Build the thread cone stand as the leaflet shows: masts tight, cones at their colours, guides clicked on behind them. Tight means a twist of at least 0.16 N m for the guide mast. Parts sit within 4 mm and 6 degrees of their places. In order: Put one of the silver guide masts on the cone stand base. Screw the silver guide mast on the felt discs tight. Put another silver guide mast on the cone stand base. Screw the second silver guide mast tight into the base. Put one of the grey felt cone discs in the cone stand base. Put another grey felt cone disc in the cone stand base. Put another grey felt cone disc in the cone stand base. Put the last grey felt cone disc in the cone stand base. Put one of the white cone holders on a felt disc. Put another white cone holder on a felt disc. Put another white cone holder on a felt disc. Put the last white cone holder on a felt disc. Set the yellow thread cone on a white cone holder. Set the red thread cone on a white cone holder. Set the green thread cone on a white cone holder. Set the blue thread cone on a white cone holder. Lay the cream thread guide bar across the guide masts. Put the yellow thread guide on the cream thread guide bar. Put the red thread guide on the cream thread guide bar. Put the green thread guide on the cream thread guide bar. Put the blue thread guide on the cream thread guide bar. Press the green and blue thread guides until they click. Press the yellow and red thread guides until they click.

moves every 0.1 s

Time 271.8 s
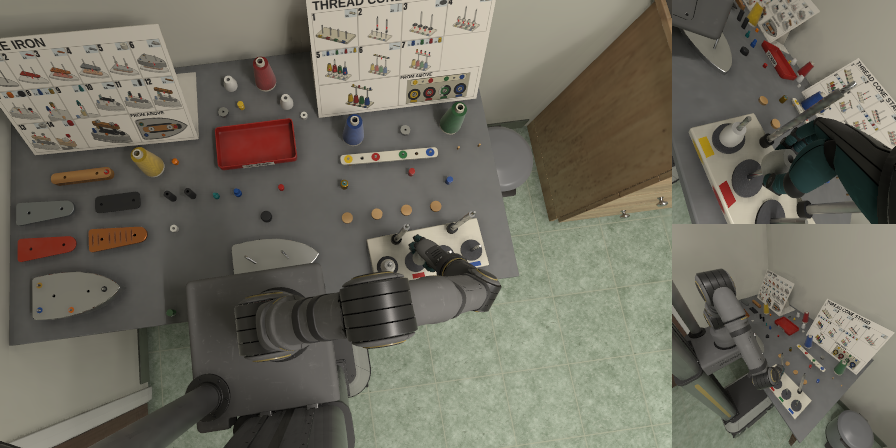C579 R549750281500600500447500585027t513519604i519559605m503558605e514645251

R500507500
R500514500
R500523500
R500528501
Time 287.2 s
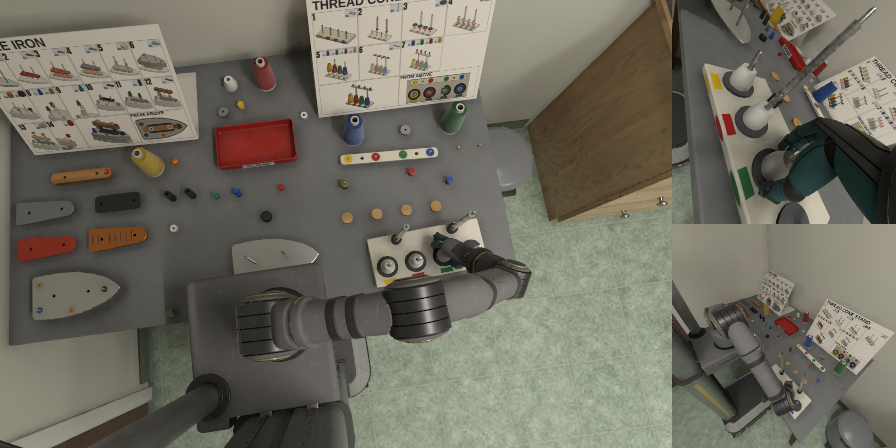C579 R566763284500600500433500575046t512510605i518568606m503569605e530665252

R499451501t500497500i500503500m501503500
R497442504
R486445516m500502500
R474455531t500499500
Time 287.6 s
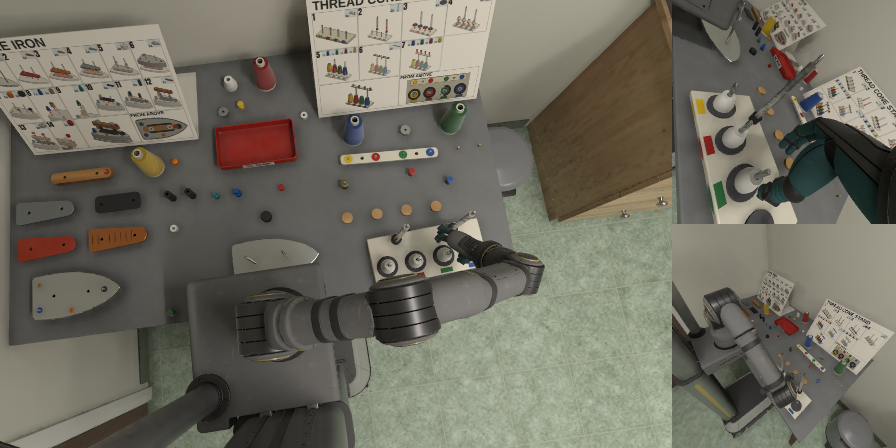C579 R564746287500600500433500575051t512507605i518571606m504571605e524655251

R462470543500501500500
R456482549500502500500
R452491552500503500500
R450495552500503500500
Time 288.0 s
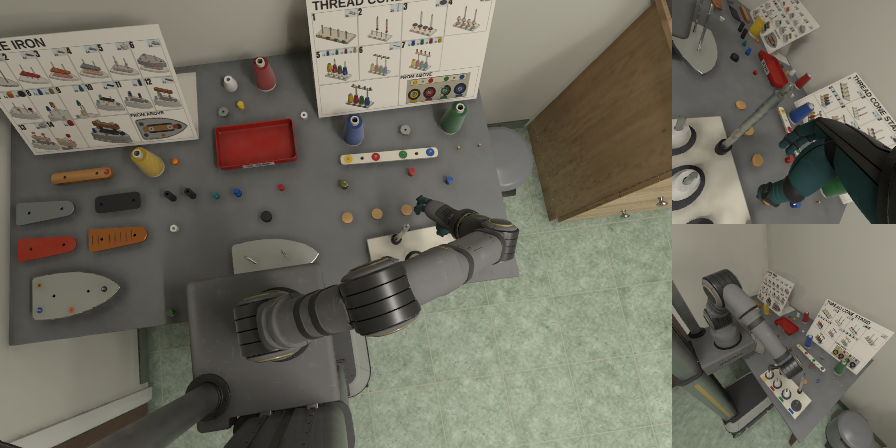C579 R550740302501600500435500576052t512507605i518571606m504572605e515646255

R449497552500503501500
R448498551500503501500
R448499551500503501500
R448500551500503500500
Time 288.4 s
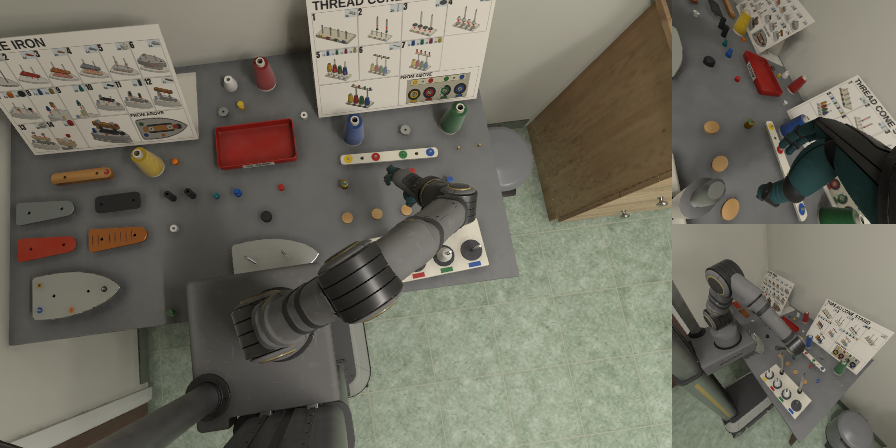C579 R533739318500600500438500578052t512507605i518571606m504572605e508642259

R447501550500503500500
R447501549500503500500
R446500548500503500500
R446500548500503500500
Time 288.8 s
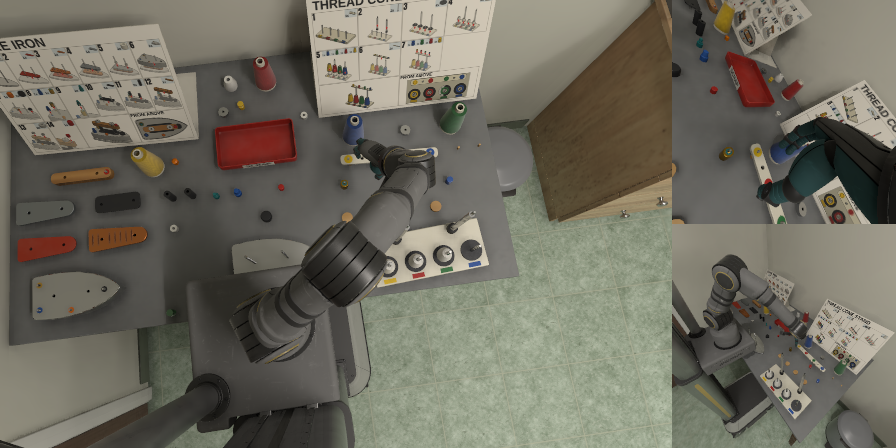C579 R516740333500600499440501580052t512507605i518571606m504572605e503641265

R446500548500503500500
R445501547501503500500
R445501547501503500500
R444501546
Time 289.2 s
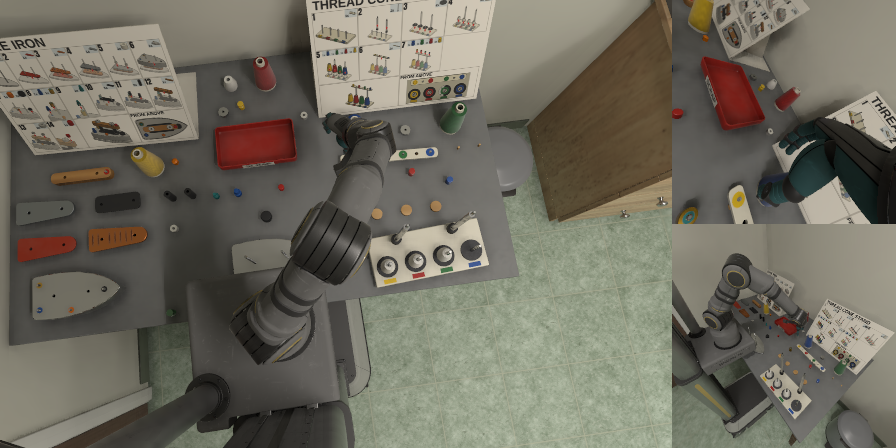C579 R499740348500600499443501582052t512507605i518571606m504572605e499641271

R444500546501502500500
R444501545500502500500
R444501545
R443502545
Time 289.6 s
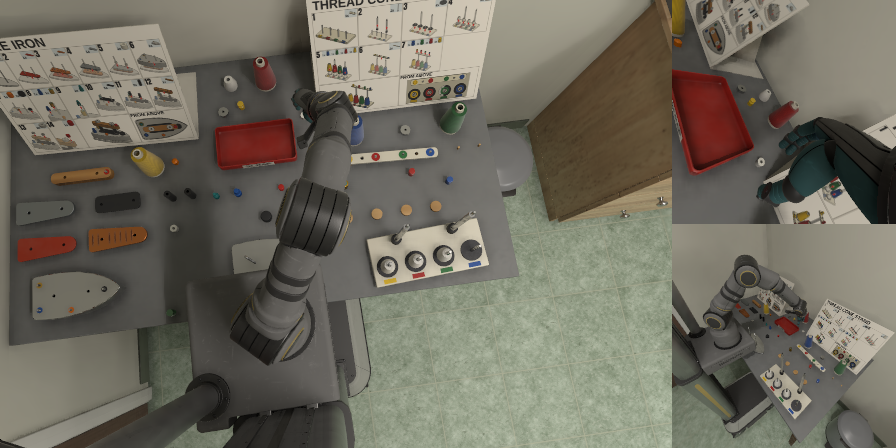C579 R481740362500600499444501583052t512507605i518571606m504572605e493644280

R443502544
R442502544
R442503543
R442505542
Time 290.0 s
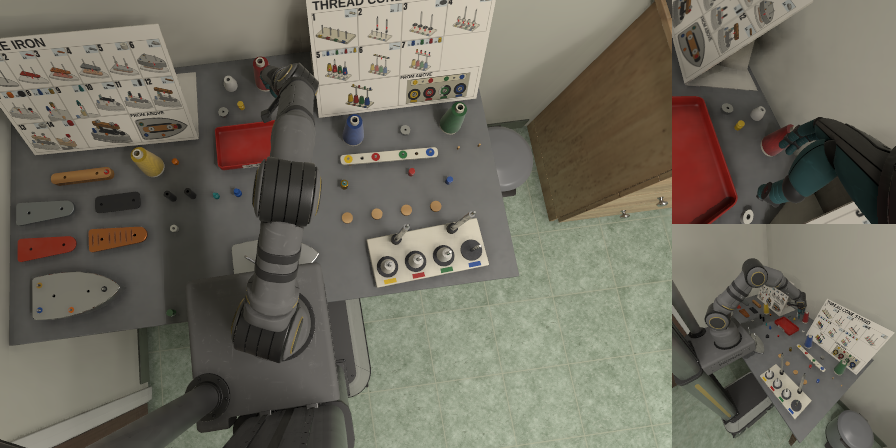C579 R462741376500600499445501583052t512507605i518571606m504572605e483650290

R442507541
R442509541
R442512540
R444517538
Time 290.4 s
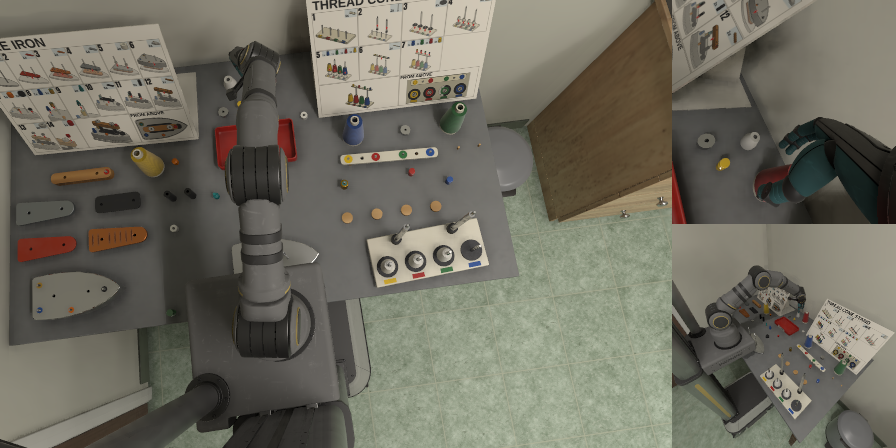C579 R443744389500600499445501583052t512507605i518571606m504572605e471660299

R449525533
R457532528
R471537519
R484536511
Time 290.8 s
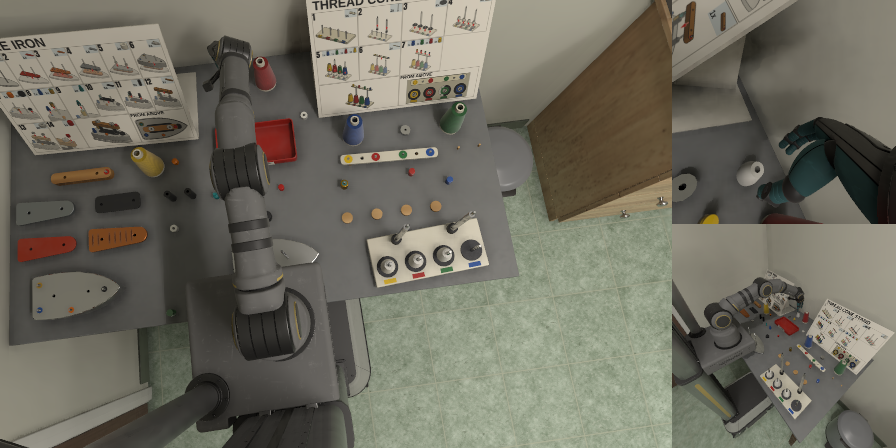C579 R429754397500600499445501583052t512507605i518571606m504572605e461677306

R495527505
hold
hold
hold
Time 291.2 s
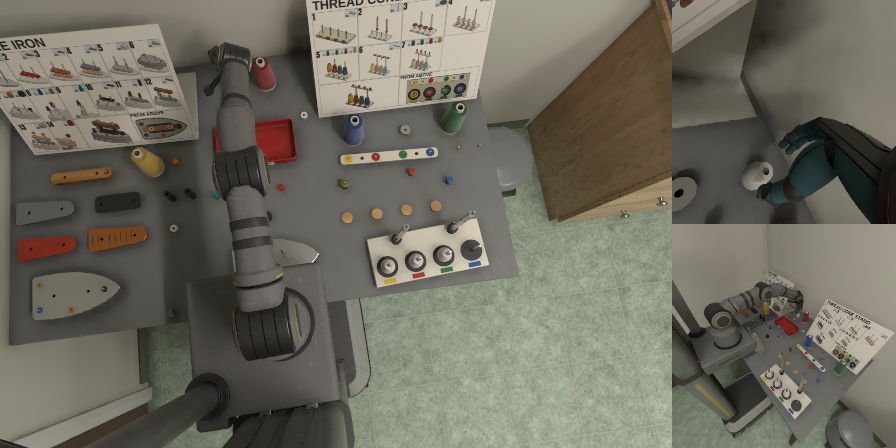C579 R428759398500600499445501583052t512507605i518571606m504572605e460683307

hold
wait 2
R501499499
hold
hold
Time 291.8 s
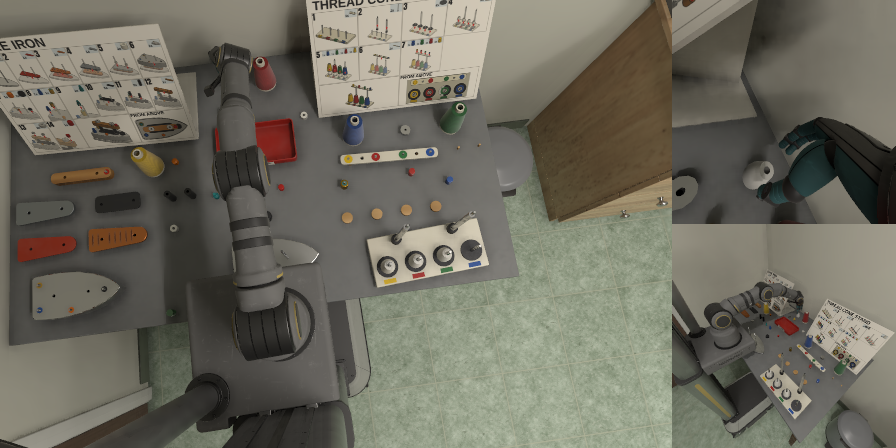C579 R429760398500600499445501583052t512507605i518571606m504572605e460683307

hold
R501504499
R502510498
R502517497
R502521497
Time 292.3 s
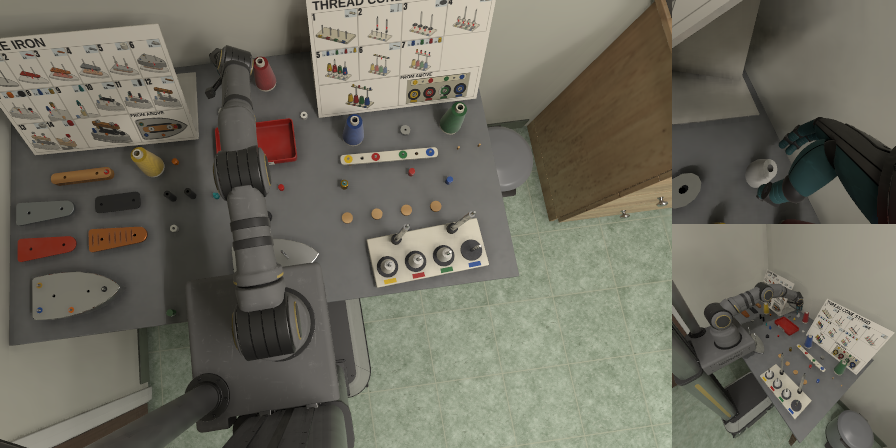C579 R429762398500600499445501583052t512507605i518571606m504572605e460684307

R501521497
R501518499
R501514499
R501510500t500502500i500498500m500497500
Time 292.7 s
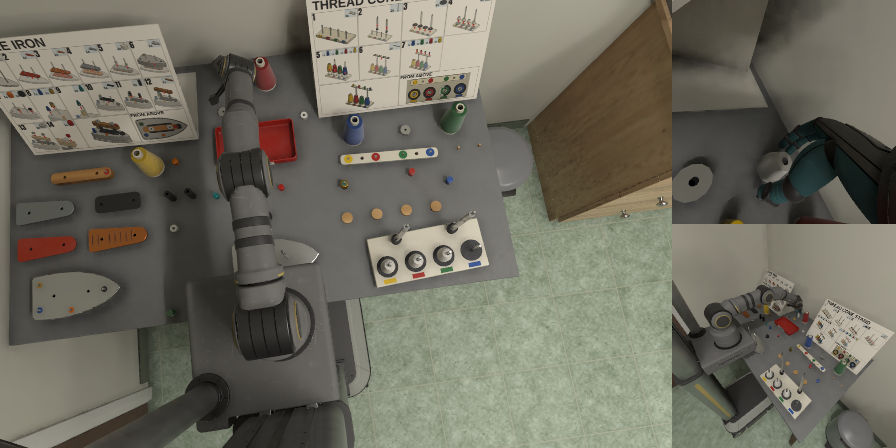C579 R429768397500600499445501583052t512507605i518571606m504572605e461688308

R501507500t500508500i500493500m500492500
R500504500t500512500i500489500m500488500
Rt500511500i500489500m500488500
Rt500511500i500494500
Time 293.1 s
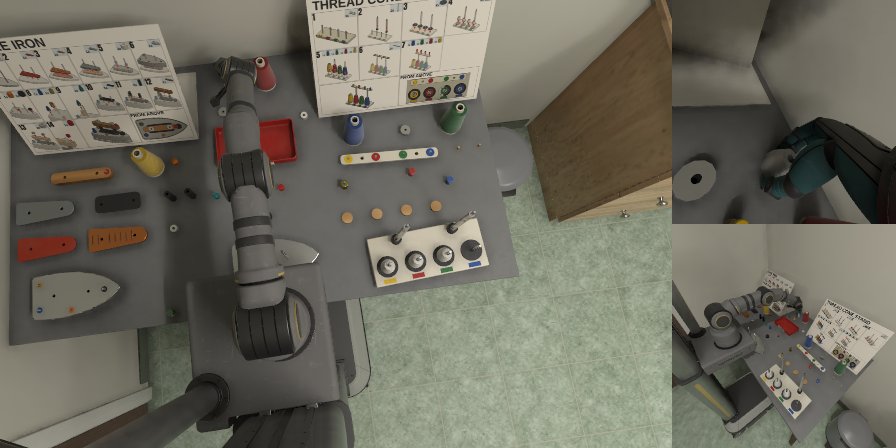C579 R429770397500600499445501583032t512517605i518561606m504561605e461689308

Rt500504500i500493500m500495500
Rt500502499i500496499m500499499
Rt501508498i500492498m500497499
R501500500t502516496i499490497m500496498
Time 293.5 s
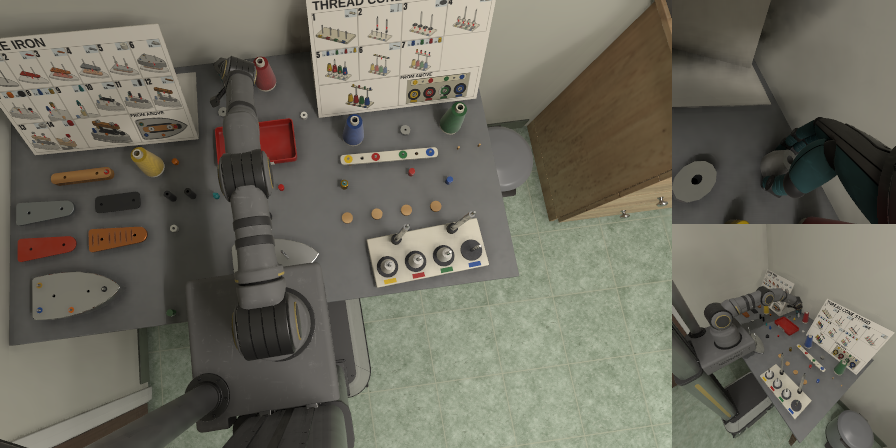C579 R429770397500600499445501583029t512517605i518558606m504558605e461689308

R502491500t502517496i499490497m500495498
R503476499t502518495i499488497m500494498
R508459497
R516446493t501517496
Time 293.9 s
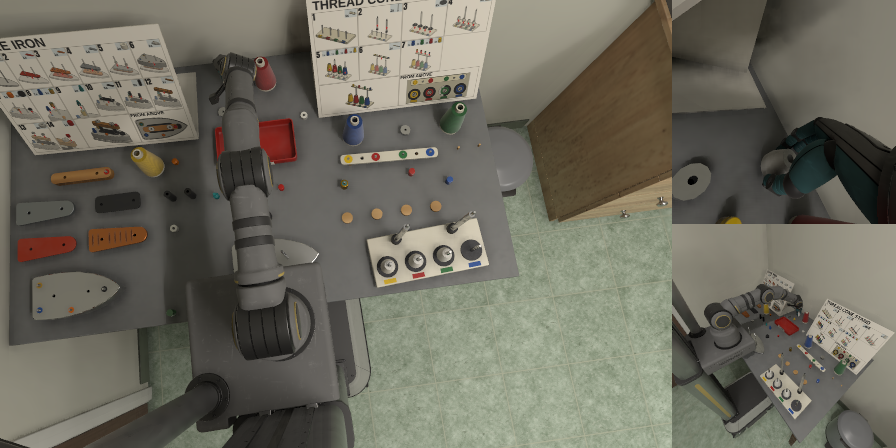C579 R429767397500600500445500583027t513518604i518559606m503558605e461684307

R527441487
R538442482500500500500e520440481
R548447477
R554453474
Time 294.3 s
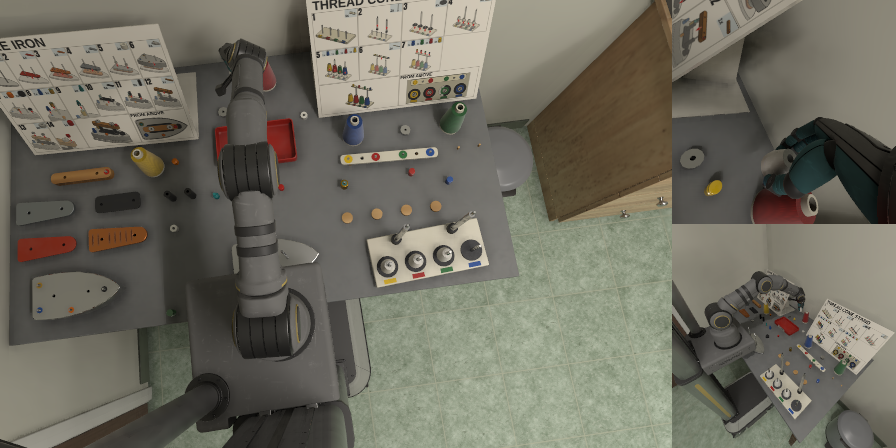C579 R440747392500600500445500583027t512518604i518558606m503558605e467666302

R558459471
R560464469
R561468468
R563471467
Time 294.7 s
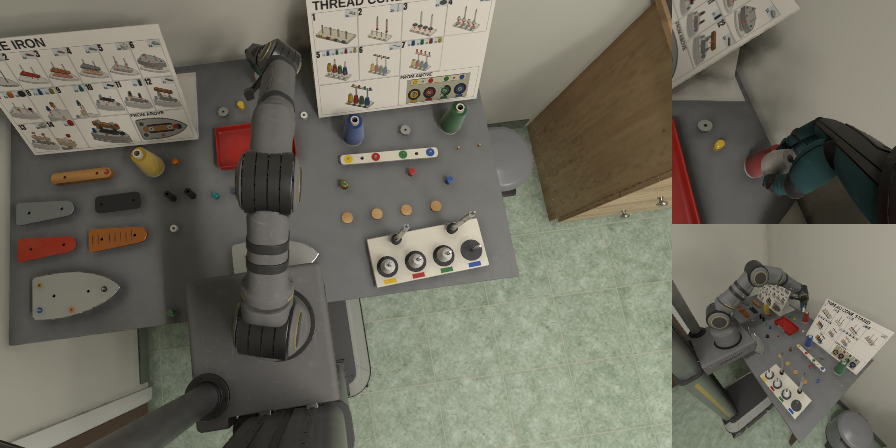C579 R459734383500600501445500583027t512518604i518558606m503558605e478652293

R563474467
R564476466
R564477465
R564478464
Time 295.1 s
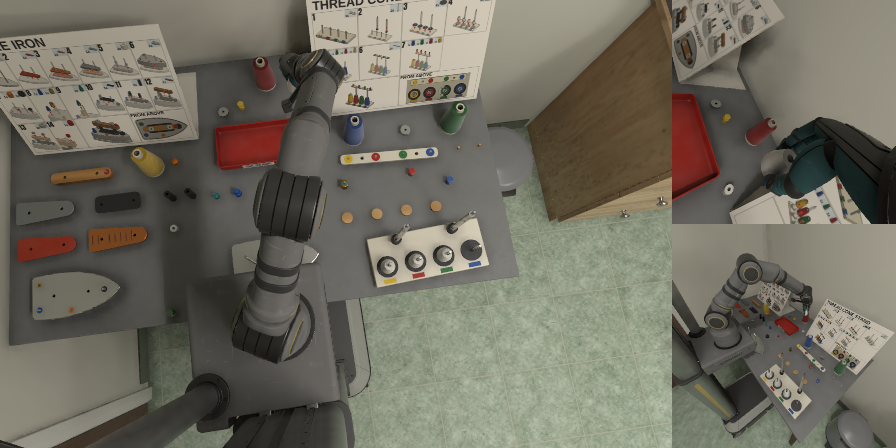C579 R479726373500600500445500583027t512518604i518558606m503558605e486644283

R564479463
R564480462
R564481462
R563482461
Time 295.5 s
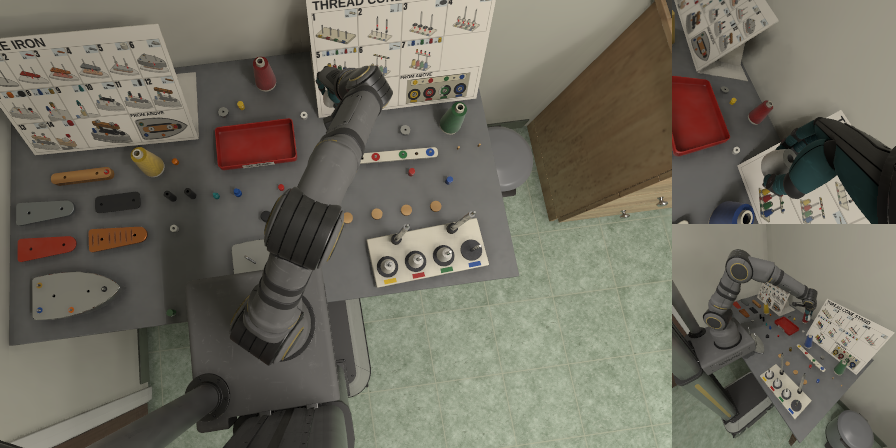C579 R499720361500600500445500583027t512518604i518558606m503558605e491640275

R562483461
R562484460
R562484459
R561485458
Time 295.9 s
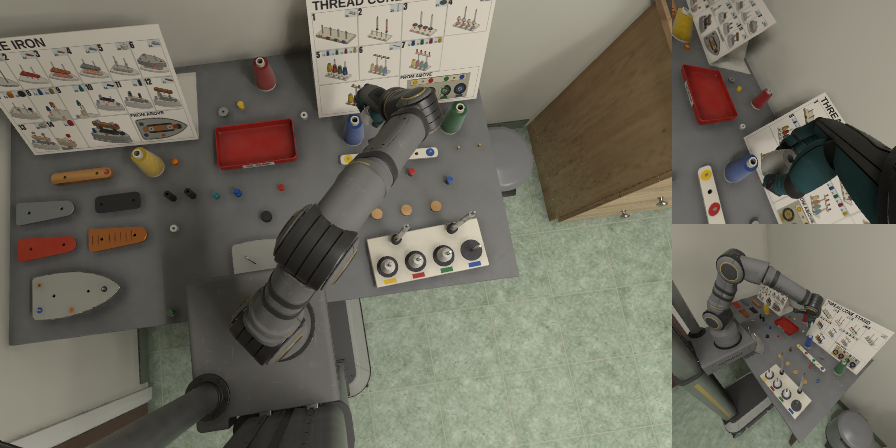C579 R517715350500600500445500583027t512518604i518558606m503558605e495638269

R561485457500501500500
R560486457500503500500
R559487456499507500500
R558488455499510500500
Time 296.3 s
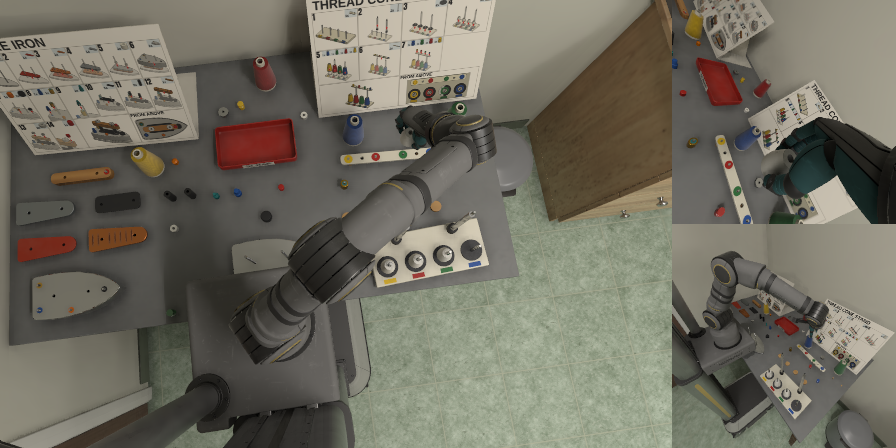C579 R539710335500600501447500585027t512518604i518558606m503558605e500639265

R557490453499513500500
R557491452500514500500
R556494450500515500500
R555497449500517500500
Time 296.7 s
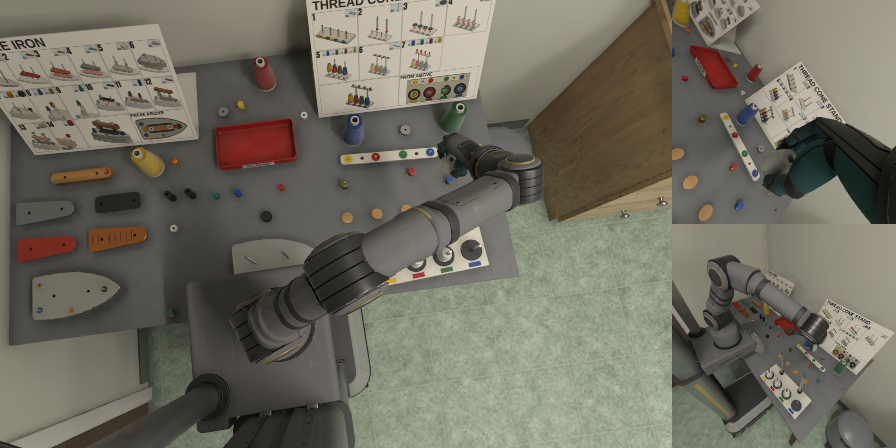C579 R558707320500600500460500592027t512518604i518558606m503558605e505640261

R552502447499519500500
R549509446499521500500
R543520447499522500500
R537533450500523499500
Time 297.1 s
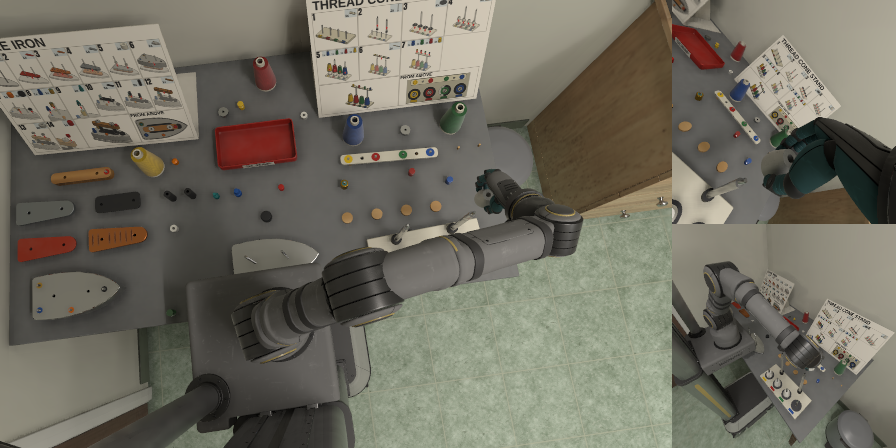C579 R574709303499600500481500598027t512518604i518558606m503558605e510642257

R528547457500523499500
R520558466499522499500
R512565476499519500500
R507567485499515500500
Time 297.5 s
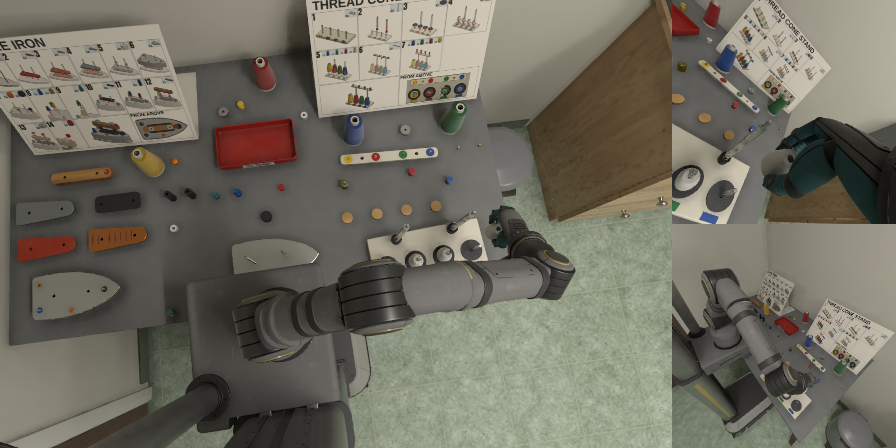C579 R582726291499600500505500600027t512518604i518558606m503558605e514645254

R503562491
R501554496500505499500
R499540499
R499523500
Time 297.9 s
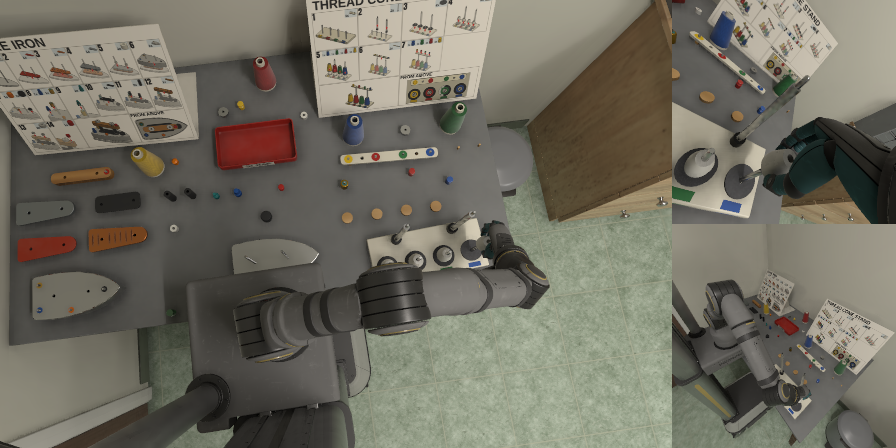C579 R583744288499600500514500599027t512518604i518558606m503557605e520651254

hold
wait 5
R499500501
hold
hold
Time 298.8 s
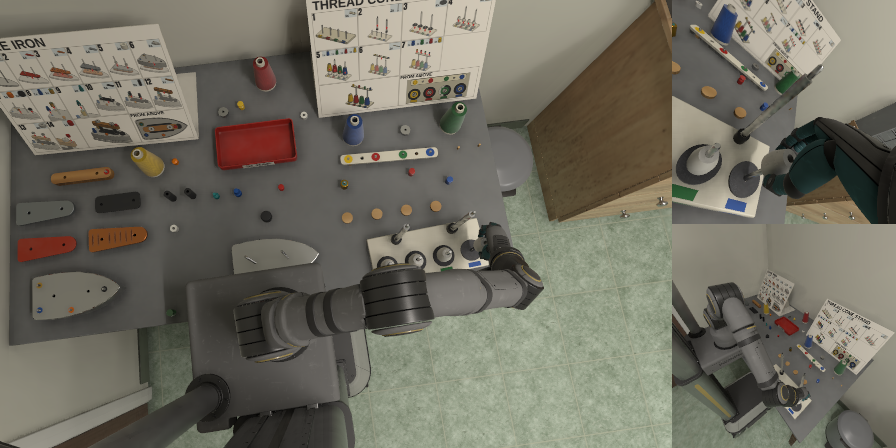C579 R583747288500600500514500599027t512518604i518558606m503557605e521652254

R499501501
R499503500
R499505500
R499506500
R499507501
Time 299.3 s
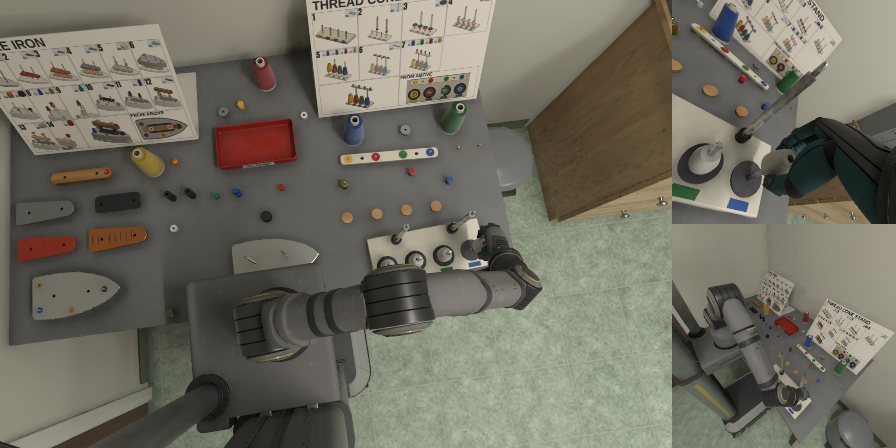C579 R583748288500600500514500599027t512518604i518558606m503557605e522652254

R499507501
hold
R499504500
hold
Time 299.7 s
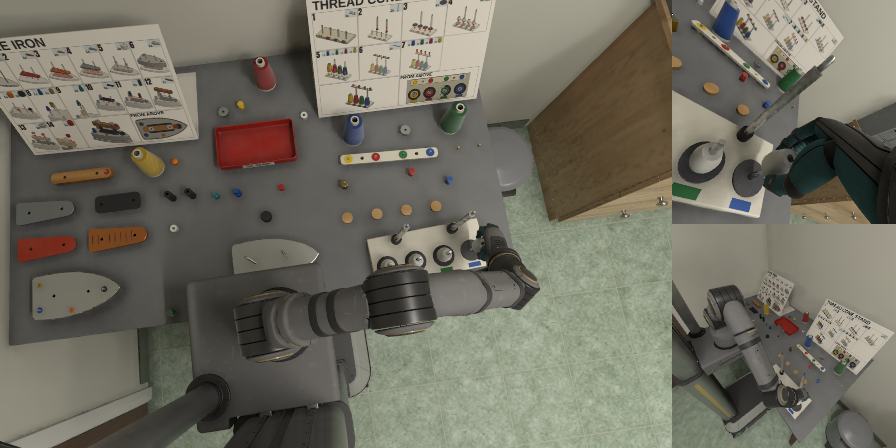C579 R583750288500600500514500599027t512518604i518558606m503558605e522653254

hold
hold
R499506501
R499514501
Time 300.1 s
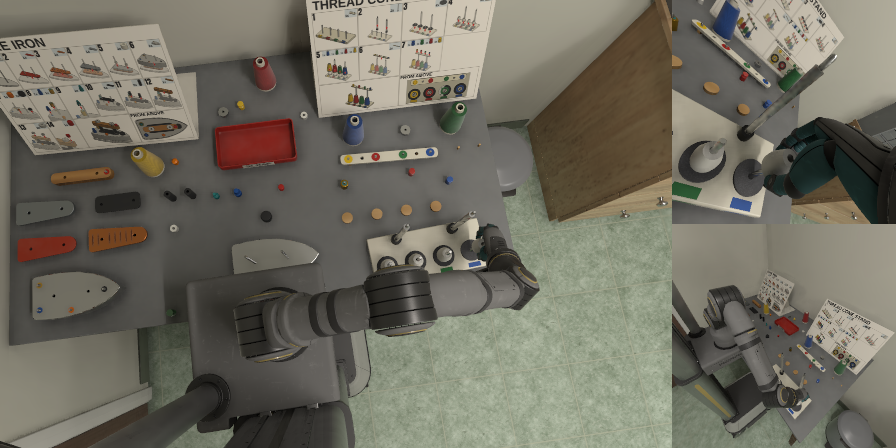C579 R583751288500600500514500599027t511518604i518558606m503558605e523654254

R499523501
R499528501
R499528500
R499525500
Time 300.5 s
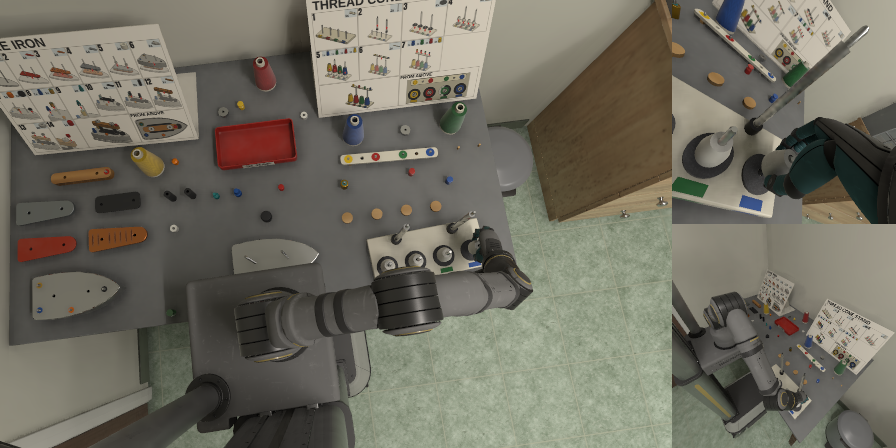C579 R583758288500600500514500599027t511518604i518558606m503558605e526658254

R499519500
R499514501t502513497i499490497m501496499
R499509501t501504500i500497500m500499500
R499506501t500499500i500501500m500501500
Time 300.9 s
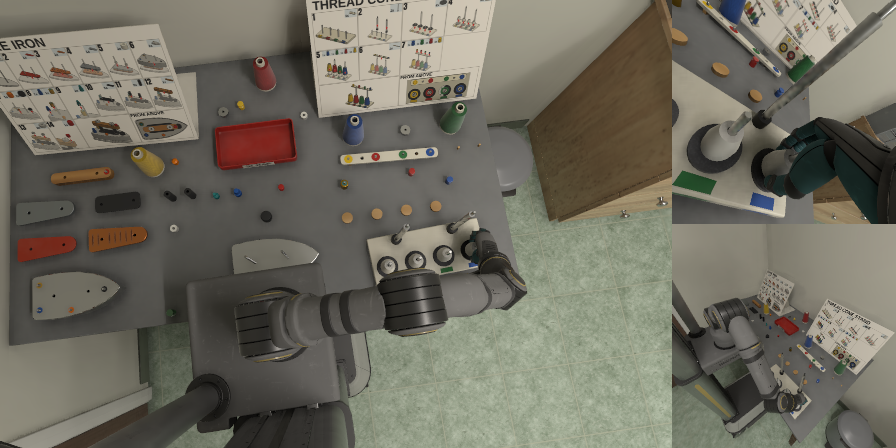C579 R583764288500600500514500599028t511518604i518559606m503558605e528661254

Rt500499500i500501500m500501500
Rt500498500i500502500m500502500
Rt500498500i500502500m500502500
Rt501495500i500507500m500506500
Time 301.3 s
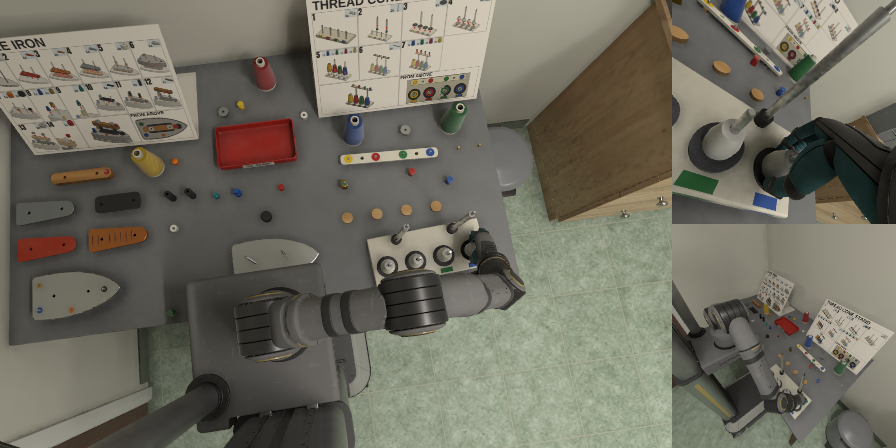C579 R583765288500600500514500599032t511516604i518561606m503561605e528662254

Rt501493500i500508500m500508500
Rt501495500
Rt501498500
R500498501
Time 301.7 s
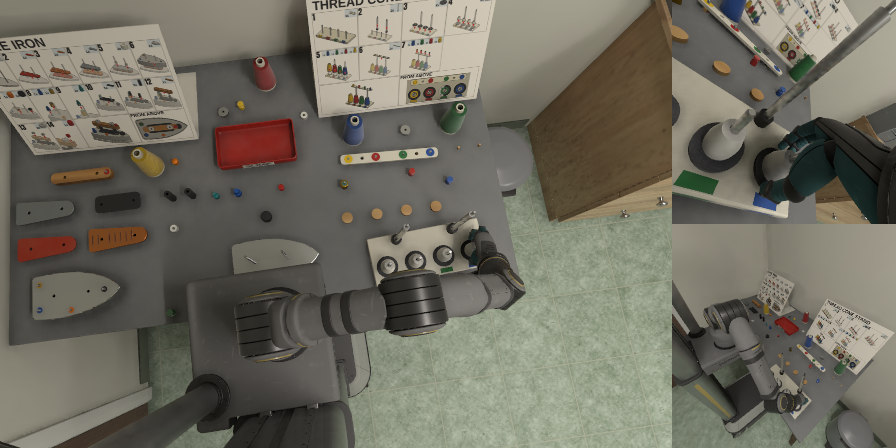C579 R583765288500600500514500599046t512510604i518569606m503568606e528662254

R500486501t501500500
R500470501t501498500i500501500m501502500e487483505
R499451501t500493500i500507500m501507500
R499438501t500492500i500508500m500508500
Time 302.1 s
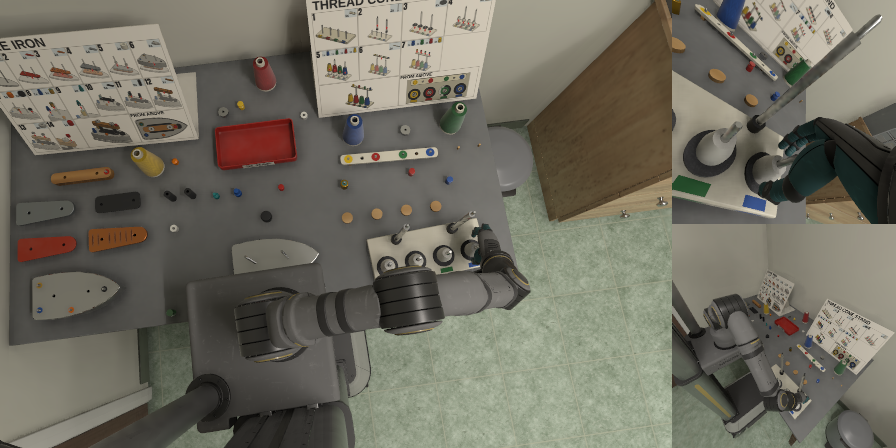C579 R583757288500600500514500599050t513508605i518571606m504571606e525657255

R499430502
R498427503
R496427507
R493427512
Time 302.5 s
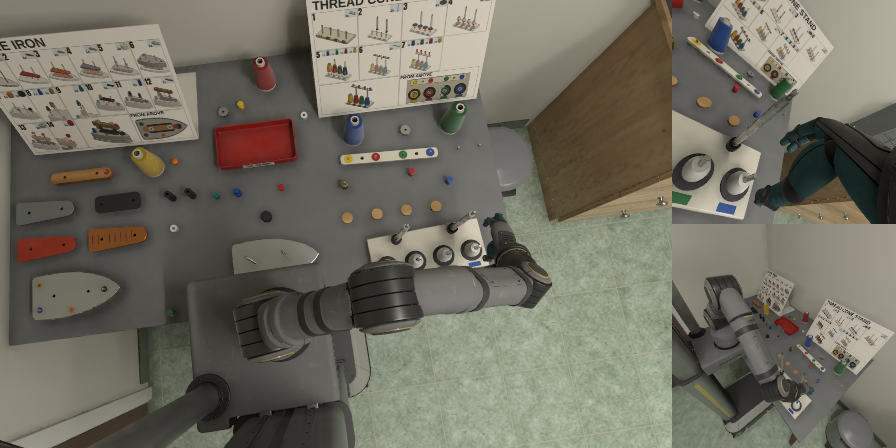C579 R583735289500600500514500599062t512502604i518577606m503577606e516647255

R485433519
R475440528
R462456535
R451471539
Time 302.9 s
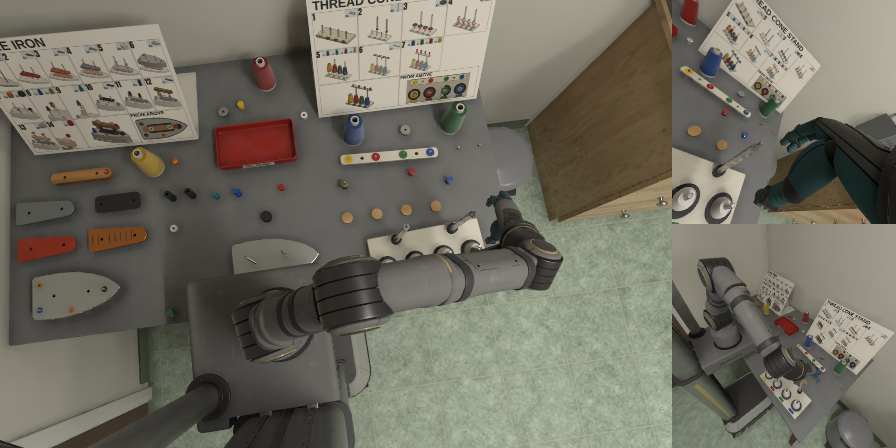C579 R576715297500600500514500599062t512502604i518577606m503577606e504639255

R442487539
R437496537500498501500
R437502532499492501500
R440505527499485501500
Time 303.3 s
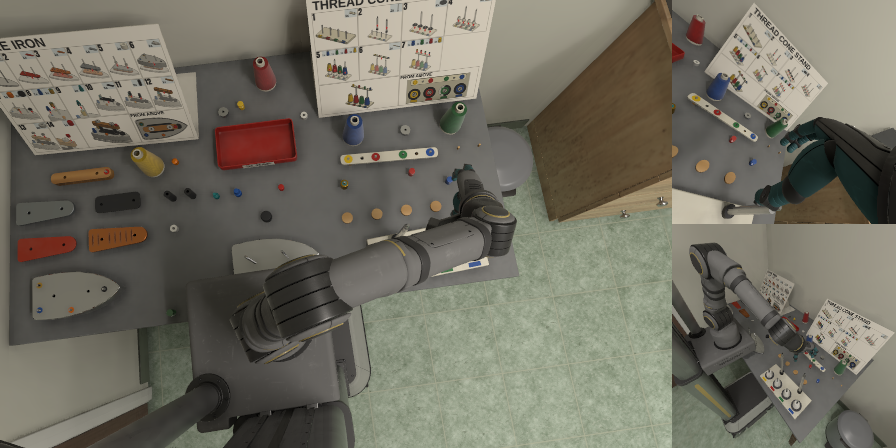C579 R557712308500600500512500599062t512502604i518577606m503577606e491633253

R441506525500479500500
R441507523500476500500
R438507523500475500500
R435507522500475501500
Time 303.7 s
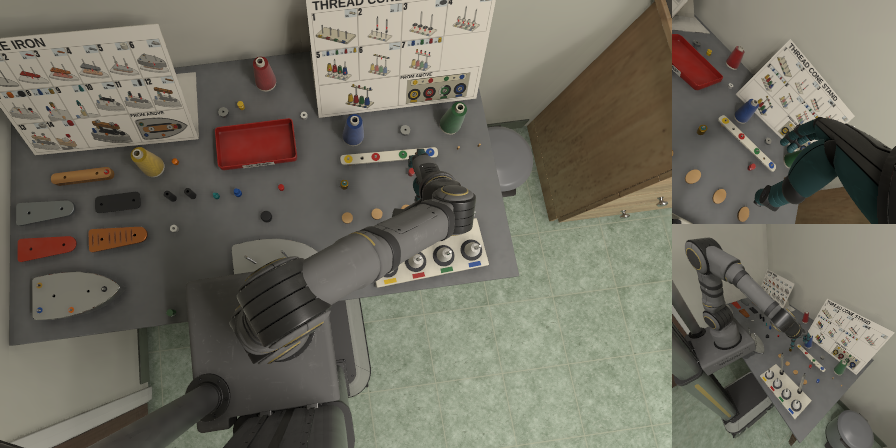C579 R538714315501600499488501599062t512502604i518577606m503577606e485631252

R432507522500475501500
R430507521500475501500
R429507520500476501500
R429506519500477500500
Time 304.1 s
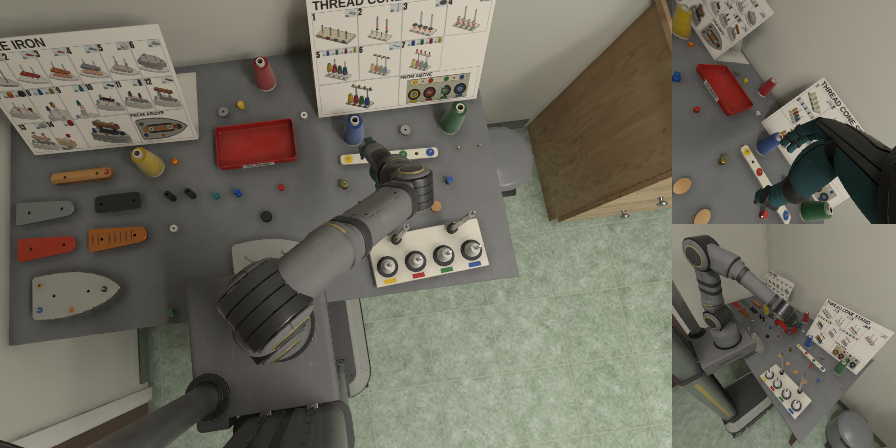C579 R515716322500600499461501592062t512502604i518577606m503577606e480630251

R429506518500477500500
R428505517500478500500
R428505516500478501500
R427505516500478501500
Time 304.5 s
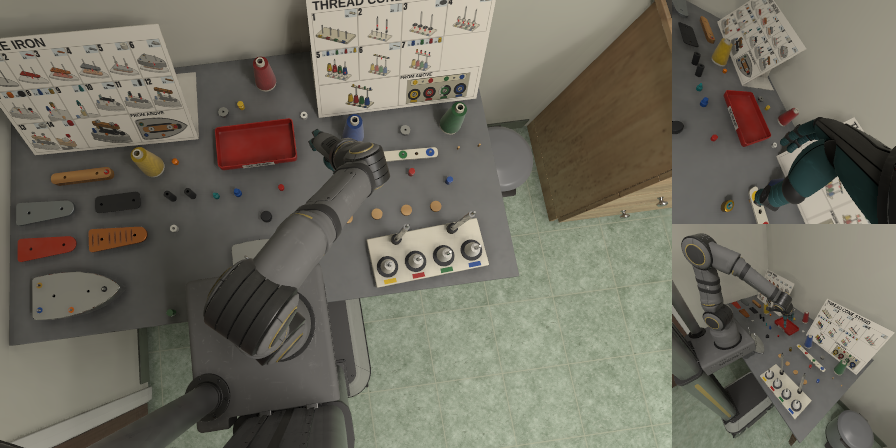C579 R495718326501600499442501582062t512502604i518577606m503577606e477630251

R427504515500478501500
R427504514500479501500
R427504513500479501500
R427504512500479501500
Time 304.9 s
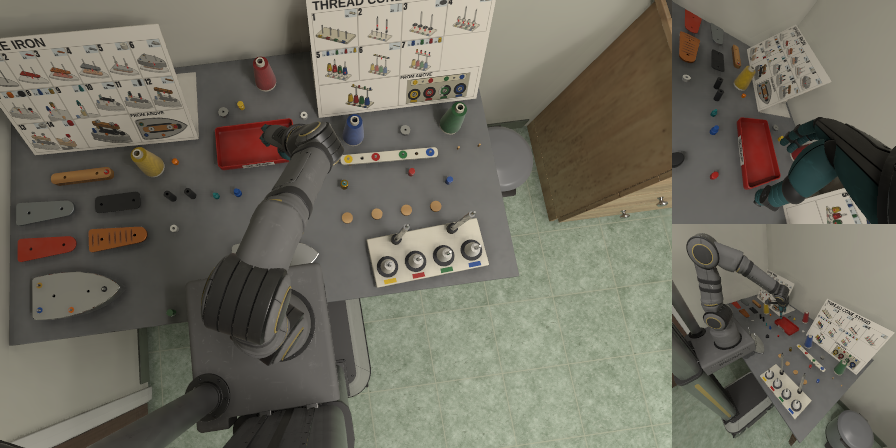C579 R472719331501600499424501565062t512502604i518577606m503577606e476630254

R427503512500479501500
R426503512500479501500
R427504511501479501500
R426504511501478501500
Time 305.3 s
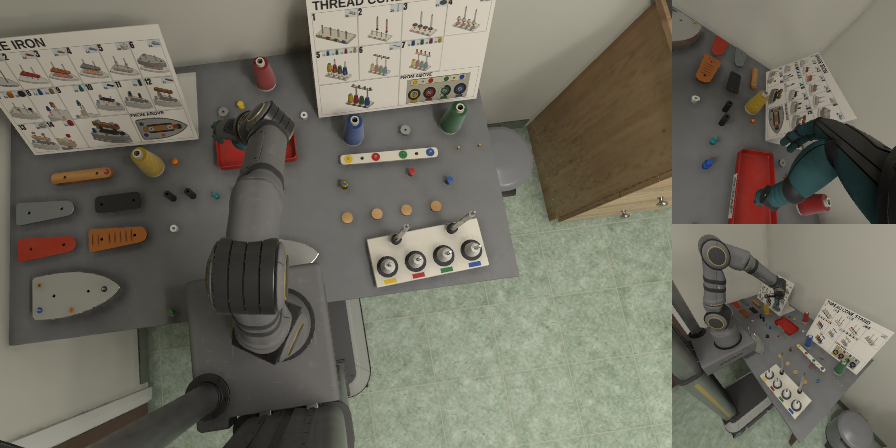C579 R445721335501600499410501543062t512502604i518577606m503577606e475632261

R426505510501478501500
R426505510500477500500e497516541
R427507509500477500500
R428508508500476501500
